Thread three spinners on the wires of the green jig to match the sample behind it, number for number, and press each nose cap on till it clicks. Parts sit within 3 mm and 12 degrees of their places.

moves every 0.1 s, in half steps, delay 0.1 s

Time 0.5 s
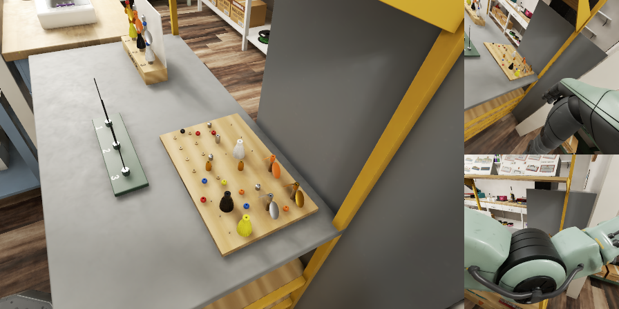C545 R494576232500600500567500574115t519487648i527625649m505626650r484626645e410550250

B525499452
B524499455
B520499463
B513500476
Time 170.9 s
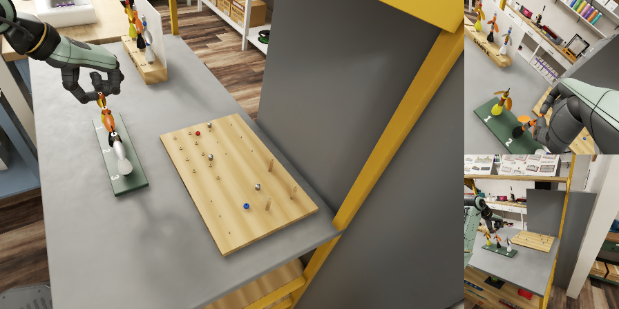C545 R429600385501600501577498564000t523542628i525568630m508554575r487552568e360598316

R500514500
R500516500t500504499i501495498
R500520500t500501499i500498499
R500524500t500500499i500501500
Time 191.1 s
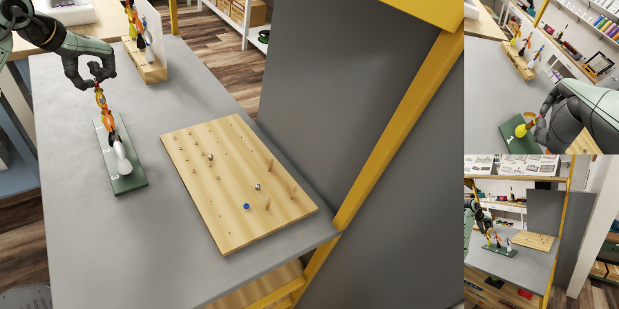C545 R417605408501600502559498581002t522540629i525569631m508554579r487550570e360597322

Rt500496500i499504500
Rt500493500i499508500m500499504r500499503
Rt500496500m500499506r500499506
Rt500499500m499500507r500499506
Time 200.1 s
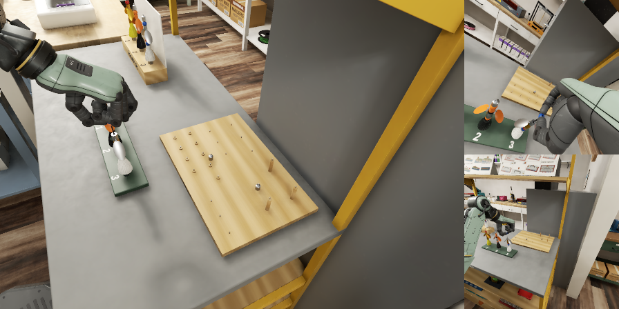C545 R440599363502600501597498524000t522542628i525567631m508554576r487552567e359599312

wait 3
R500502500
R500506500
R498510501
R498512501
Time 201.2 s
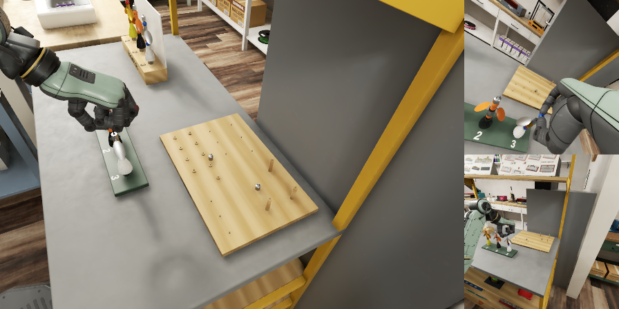C545 R440604363502600501597498524000t522541628i525568630m508554576r487552567e356599310

R500514500
R500508500t500499500i500501500
Ri500501500
Rt500497500i499503500
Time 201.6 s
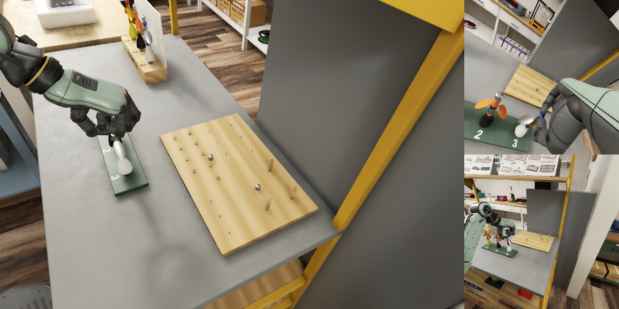C545 R440606363502600501597498524003t522540628i524569631m508554576r487552567e355599309

Rt500494500i499508500m500499504r500498503
Rt500495500i499507500m500500507r500497507
Rt500498500m500500507r500497508
R500498500i500501500m500500507r500498508
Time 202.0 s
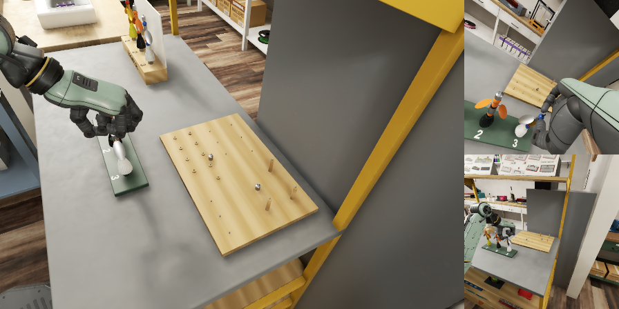C545 R440606363502600501597498524011t522535628i523577631m508553581r487550572e355599309

R500488500m500499506
R500472500m500500503r500500504
R504450501500498500500m500500502
R515434505500496500500m500500502
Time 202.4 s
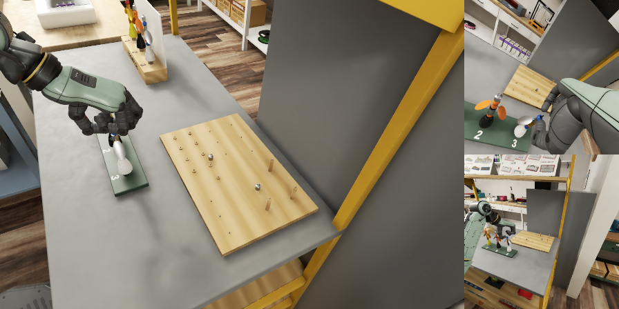C545 R441599363502600501597497524010t522536628i523577631m508553587r487548579e359599312

R543438513500490500500
R571450522500482500500
R590480526500478500500
R597508528499476498500
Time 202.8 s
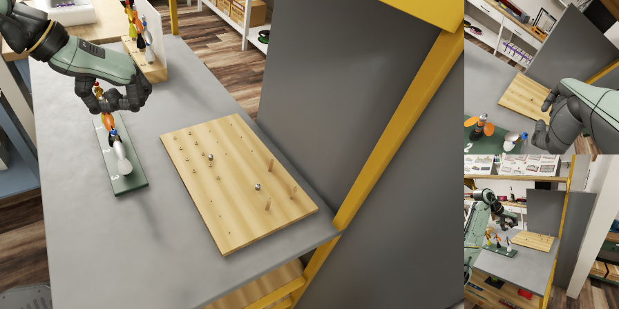C545 R452589366502600501594497534010t522536628i523577631m508553589r487548580e375594320

R595528528501476497500
R592540527503476497500
R588550528503476497500
R583558526503480497500
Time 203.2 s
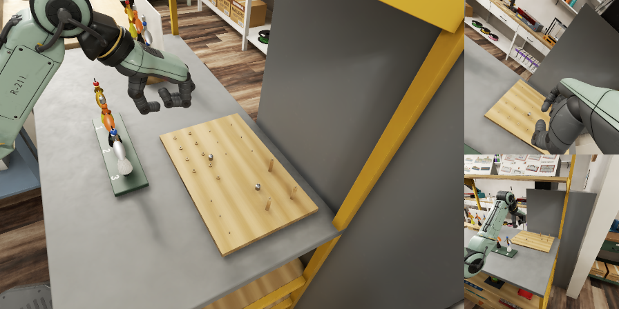C545 R475598373502600501585497553010t522536628i523577631m508553589r487549580e386589322

R576570522503482497500
R564580520502484495500
R545586514502488495500
R529588509501492497500
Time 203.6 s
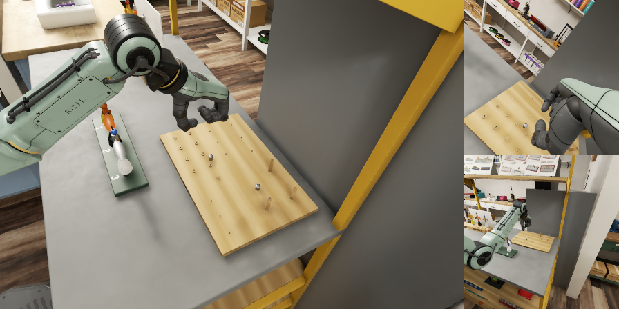C545 R489614378503600503578496563010t522536628i523577631m508553589r487549580e392586322

R514580504
R505566502
R498550501
R498532501501500497500
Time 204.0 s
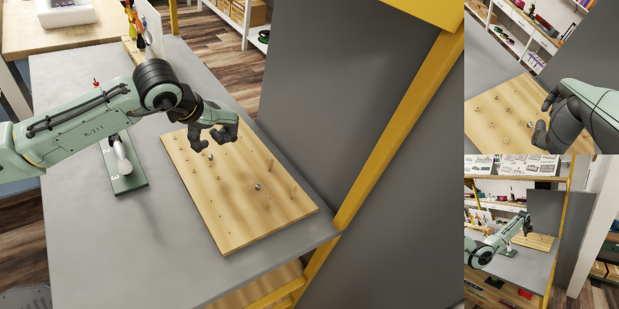C545 R491628378503600503577496564010t522536628i523577631m508553589r487549580e391587321

R498514501
hold
R499502498
hold
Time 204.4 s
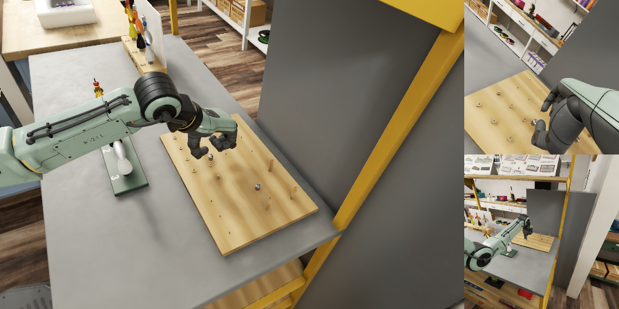C545 R491630378504600503577495564010t522536628i523577631m508553589r487549580e391587321

R500500500
hold
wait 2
R500508500
R500518500
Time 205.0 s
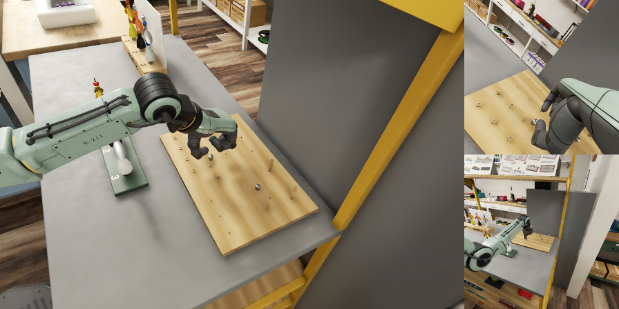C545 R491631379504600503577495564010t522536628i523577631m508553589r487549580e391587321

R499526498
R499530498
R500526500
R500518500t500501501i500498500
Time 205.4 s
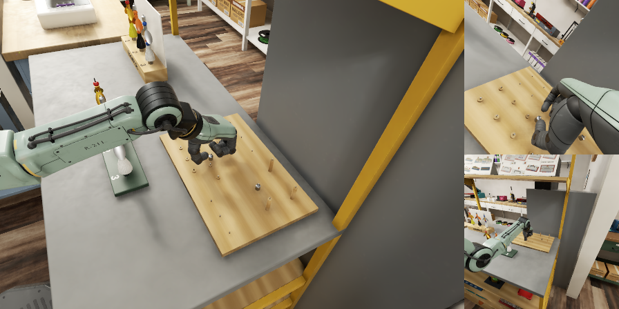C545 R491637378503600503577495564010t522536628i523577631m508553589r487549580e390588320

R500510500t500505501i500495500
R500504500
Ri501495500
Ri501495500
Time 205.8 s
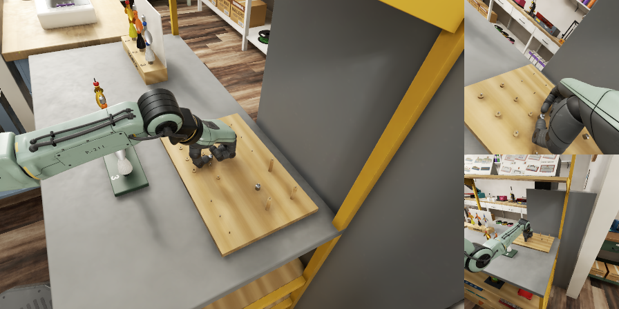C545 R491638378504600503577495564003t522540629i524572631m508553589r487549580e390588320

Ri500495500
Rt500503499i500495499
Rt500500499i500499499
Rt501503498i501497498m500500498r500500498
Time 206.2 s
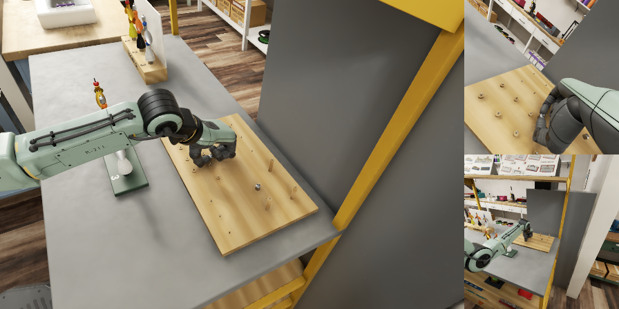C545 R491638378504600503577495564001t522541629i524568631m508553589r487549580e390588320

Rt501506496i501494496m500500496r500500496
R500490500t501507497
R498478501t501507497i501493497m500500496r500500496
R492460503m500500496r500500497
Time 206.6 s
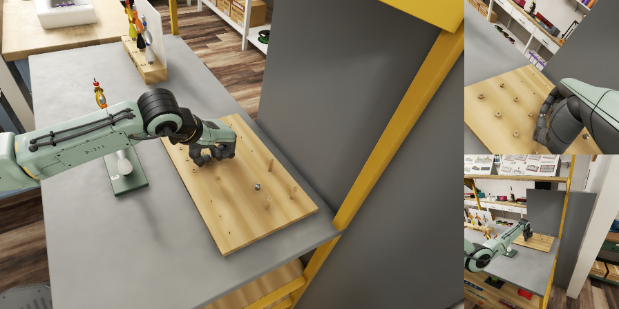C545 R491636378504600503577495564000t522542628i525567630m508553585r487549575e390588320

R483448506m500500496r500500497
R461440516500496500500m500500496r500501497
R437438526500494500500
R422440532500494500500m500500496r500501497
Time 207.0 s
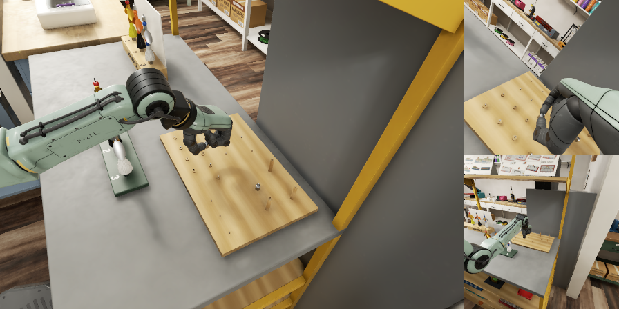C545 R483623382504600503575494565000t522542628i525567630m508553580r487549572e385590321

R416446534501494502500
R414452534499492503500m500501497r500501497
R413452537499492503500
R413452537499492503500
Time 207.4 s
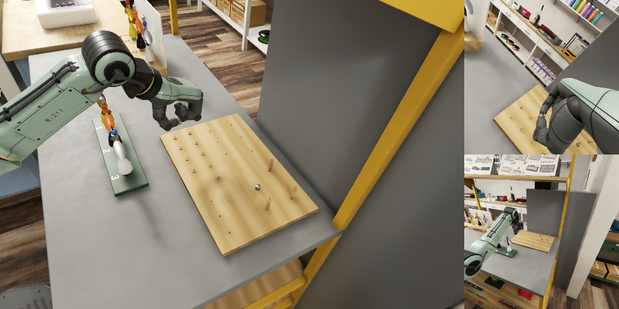C545 R464612389505600504572494569000t522542628i525567630m508554576r487551568e377593321

R413454537499492503500r500501499
R411456537501492502500
R411456535501492502500
R409460536499492503500
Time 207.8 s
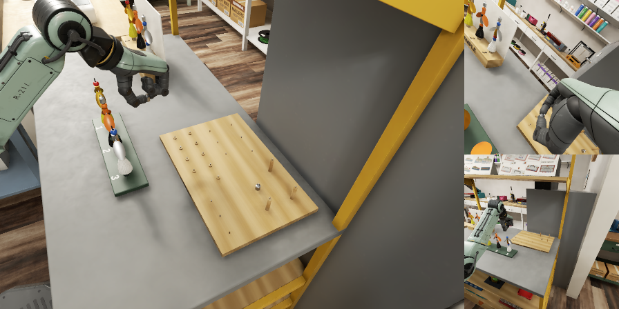C545 R445602397505600504568494573000t522542628i525567630m508554576r487551567e371594323

R409462538499492503500
R411468537501492502500
R417476535501494502500
R428492530499494503500
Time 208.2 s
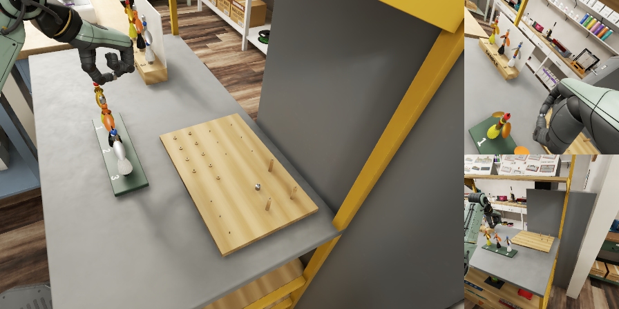C545 R428595403504600504565494576000t522542628i525567630m508554576r487551567e365595326

R444506522499494503500
R469516513
R487518507
R496512501
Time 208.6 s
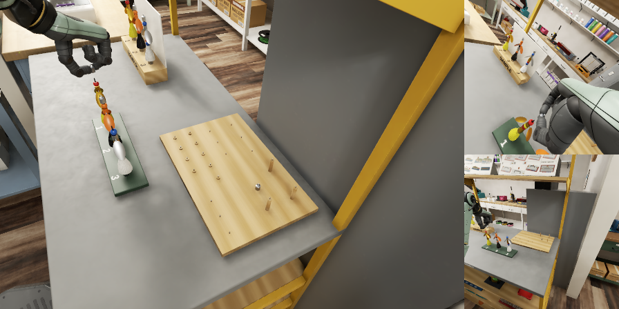C545 R418597408504600504563495578000t522542628i525567630m508554576r487551567e362596325

hold
hold
R500500500
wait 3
R500504500t501509496i502491495
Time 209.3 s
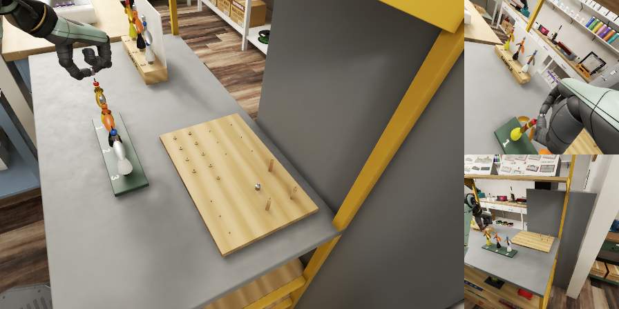C545 R417598408503600504563495578000t522542628i525567630m508554576r487551567e362596325

R500510500501500497500
R500512500t501510496i502490495
R500510500
R500510500
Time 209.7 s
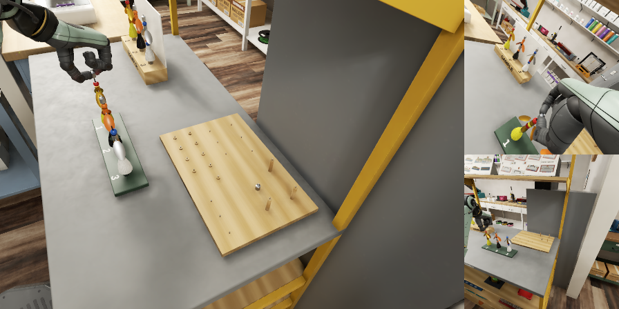C545 R417600408504600504563494578000t522542628i525567630m508554576r487551567e360597323

R500510500
R500508500
R500506500
hold
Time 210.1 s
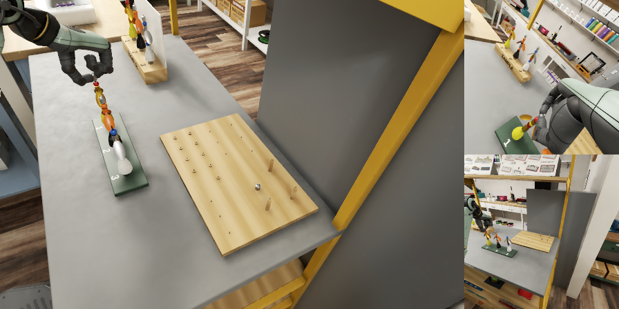C545 R417602408504600504563494578000t522542628i525567630m508554576r487551567e360597322

R500502500
R500506500
R500512500
R500514500
R500516500
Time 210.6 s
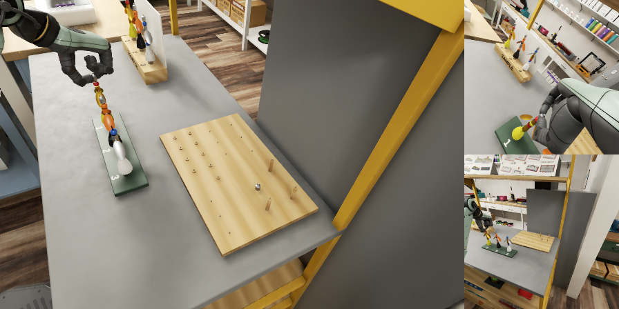C545 R417602408504600505563494578000t522542628i525567630m508554576r487551567e359597322

hold
R500514500
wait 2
R500506500t502509497i501492496
R500498500t502508498
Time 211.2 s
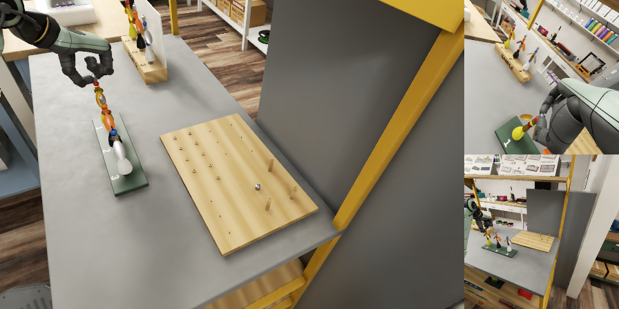C545 R417602408504600505563494578000t522542628i525567630m508554576r487551567e359597322

R500496500t502507498i501493497
R500496500
R500496500t501507498i501494497
Rt501506498
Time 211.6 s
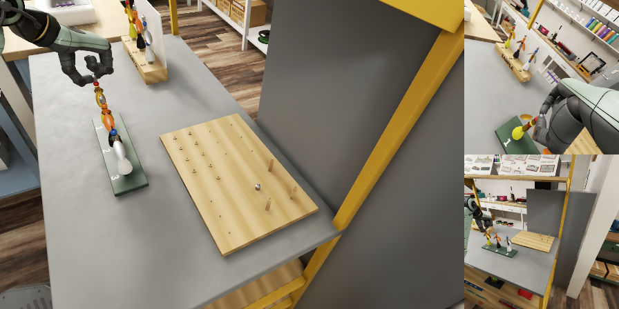C545 R417602408504600504563494578000t522541629i525567630m508554576r487551567e360597322

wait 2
R500500500
R500502500t501505498i501496498
Rt500502499i500498499
Rt500499500i500501500
hold
Rt500499500i500501500
Rt500499500i500501500
Rt500497500i499503500
Rt501493500i499509499m500499504r500499503
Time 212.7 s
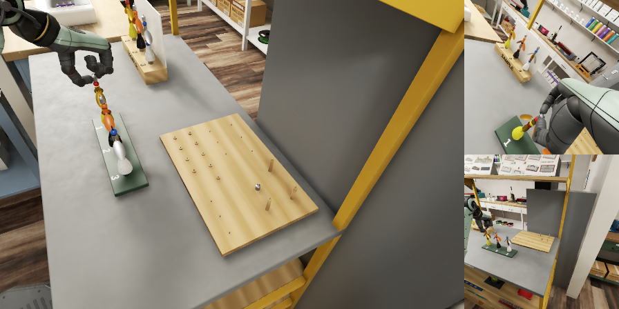C545 R417602408504600504563494578004t521539629i524570631m508554576r487551567e360597322

Rt501495500i499507500m500499508r500499506
Rt500498500m500498509r500499506
Rt500502500m500500507r500499507
Rm500500505r500499506
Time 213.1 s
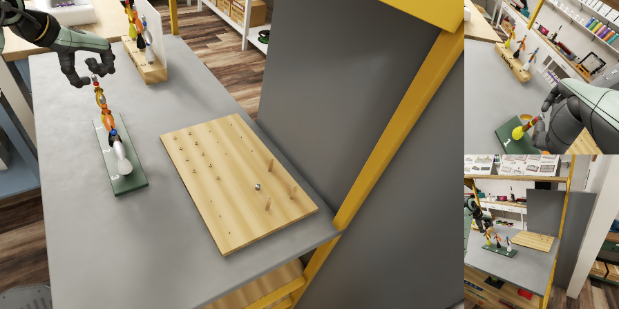C545 R417602408504600504563494578011t522534629i523577631m508552585r487550573e360597322

Rm500501504r500498505
Rr500499503
hold
R500496500
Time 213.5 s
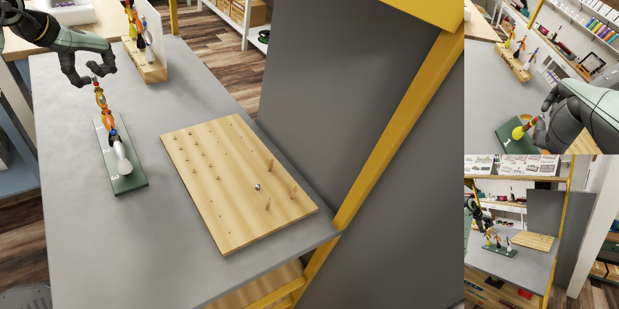C545 R417602408504600504563494578009t522536629i523577631m508553589r487548579e360597322

R502486499
R506474498
R518458490500502500500
R534446482500506500500
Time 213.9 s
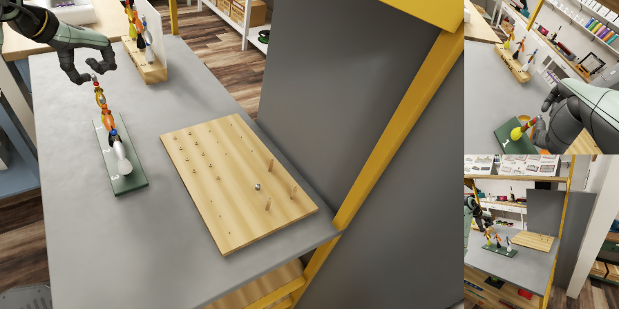C545 R419596407504600504563494577009t522536629i523577631m508553589r487548580e362596325

R560456471498508501500
R582474461498510501500
R592492453500512500500
R593504451500514500500
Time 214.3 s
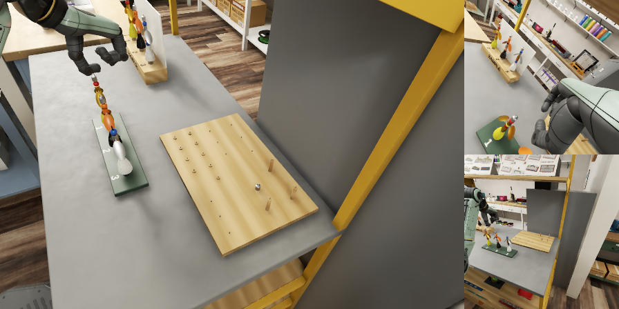C545 R435590399504600504569494572009t522536629i523577631m508553589r487548580e371593327

R593510451500514500500
R592516453500514500500
R592522453499514498500
R590524456499512498500
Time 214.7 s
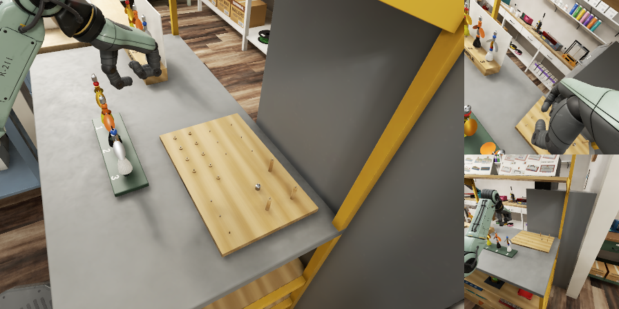C545 R456593388504600503576495565009t522536629i523577631m508553589r487548580e379591325

R588526454499512498500
R590526454499514498500
R590528454499514498500
R590530456499514498500
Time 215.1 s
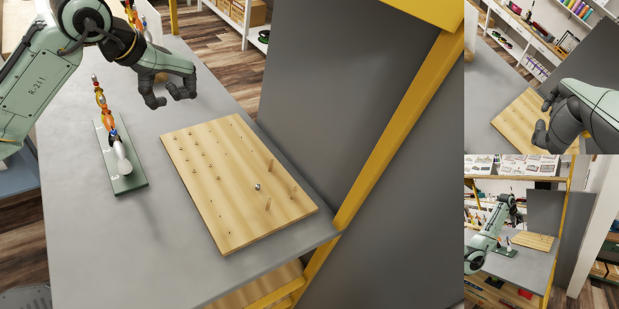C545 R476599378504600503582496557009t522536629i523577631m508553589r487548580e387589322

R589532456501512497500
R587534457501512497500
R586536455499514498500
R587538457499514498500
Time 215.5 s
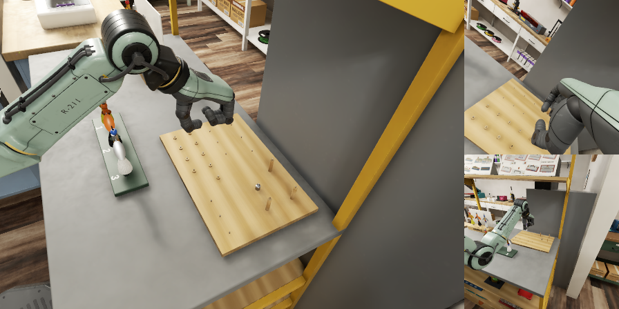C545 R496607368503600502587496549009t522536629i523577631m508553589r487548580e396585320

R585542458499512498500
R583546458499512496500
R574552463501510496500
R563558469501510497500
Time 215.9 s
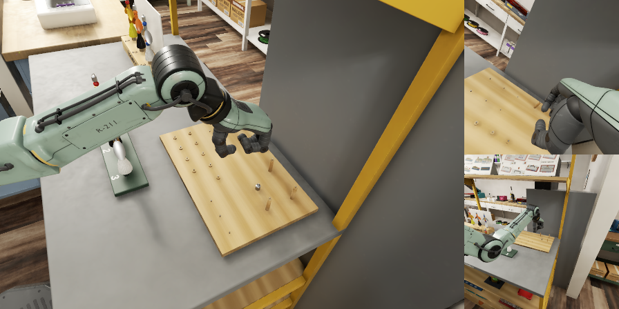C545 R512615359503600502591496542009t522536629i523577631m508553589r487548580e405579318

R543558478
R524556490499504496500
R509544497
R500528500
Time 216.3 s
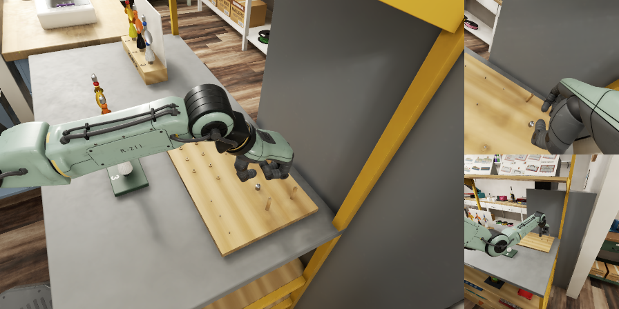C545 R520628355504600502592496538009t522536629i523577631m508553589r487548580e409576317

R498514501
hold
R499500503
hold
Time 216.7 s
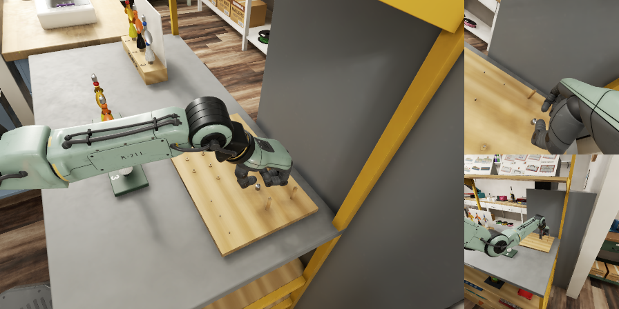C545 R520630355505600502592495538009t522536629i523577631m508553589r487548580e408577317

hold
hold
hold
R500508500
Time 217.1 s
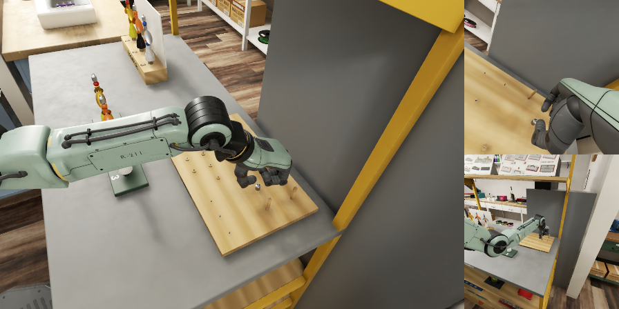C545 R520630355505600502592495538009t522536629i523577631m508553589r487548580e408577317

R500518500
R500526500
R500530500
R500526500
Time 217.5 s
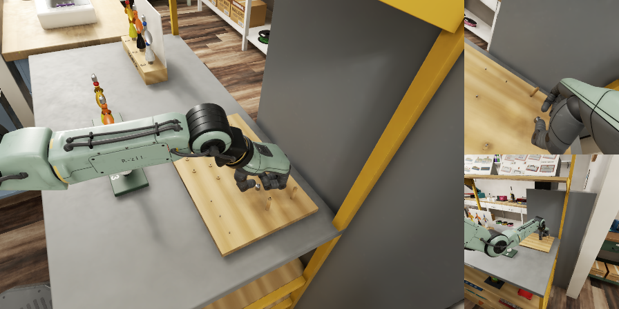C545 R520636355505600502592495538009t522536629i523577631m508553589r487548580e408577317

R500518500t500501500i500498500
R500508500t500504500i501495500
R498504501i501495500
R498502501i501495500
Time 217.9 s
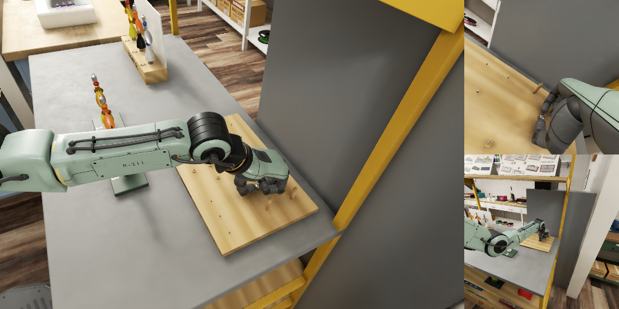C545 R520638355505600502592495538005t522539629i524573631m508553589r487548580e408577317

Rt500502500i500495500
Ri500495500
Rt500503500i500495500
Rt500500499i500498499
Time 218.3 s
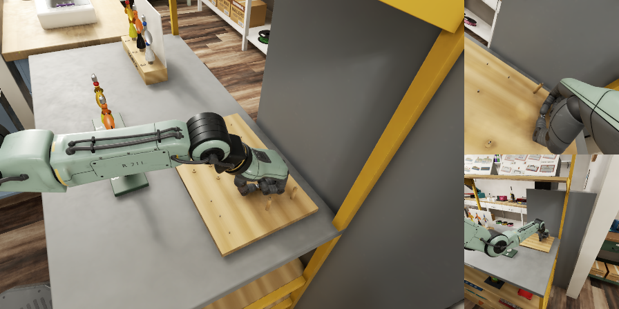C545 R520638355505600502592495538001t522541629i524568632m508553589r487548580e408577317

Rt501503497i501496497m500500497r500500497
R500500500t501506496i501494496m500500496r500500496
R500490500
R500478500t500507498i501493497m500500496r500500497
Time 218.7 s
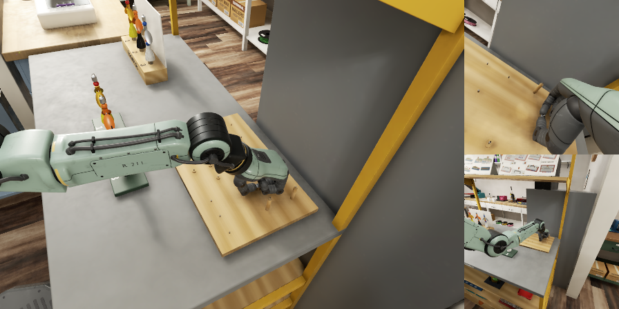C545 R520637355505600502592495538000t522541628i525567630m508553586r487548576e408577317

R494460500m500500496r500500497
R484446502m500500496r500500497
R461442505500498500500t502507497m500500496r500500497
R441444506501496502500m500500496r500501497
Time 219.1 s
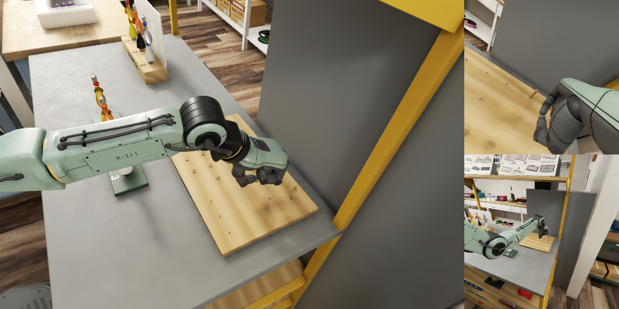C545 R516627356505600502592494539000t521541628i525567630m508553581r487549573e404580317

R424446507501496502500
R415446511501494502500m500500497r500501497
R408450511499494503500
R406452510499494503500m500501498r500501498
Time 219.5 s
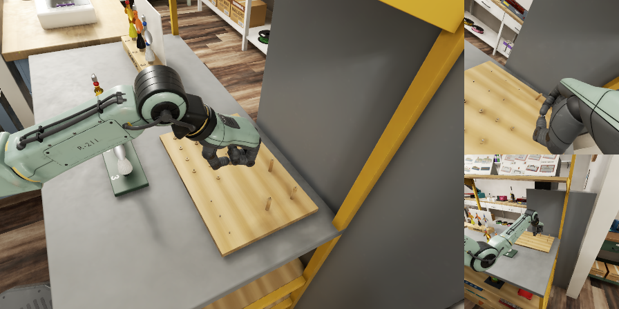C545 R495614358506600502590494542000t522541628i525567630m508553577r487550569e392588316

R406454510
R406454510501494502500r499502499
R407456512
R406456510499494504500
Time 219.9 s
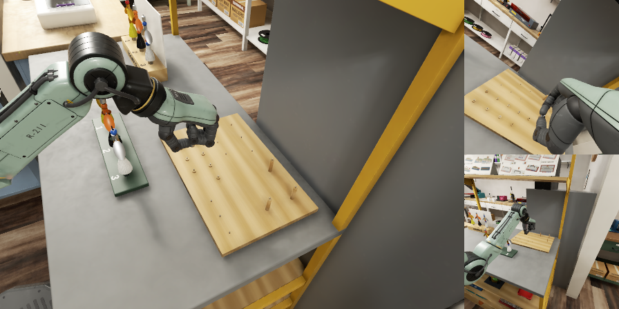C545 R475604360506600503589493545000t522541628i525567630m508554576r486552568e379593314

R404458510499494504500
R402460511499494503500
R403466513499494503500
R407474512499494504500
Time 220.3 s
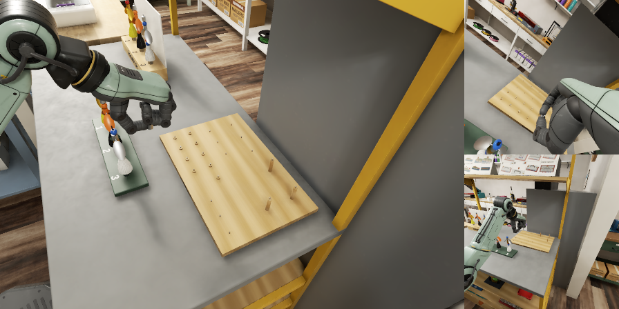C545 R453595362506600502587494549000t522541628i525567630m508554576r486552568e369596313

R419488509499494504500
R434502506
R457514504501498502500
R480520503501498502500
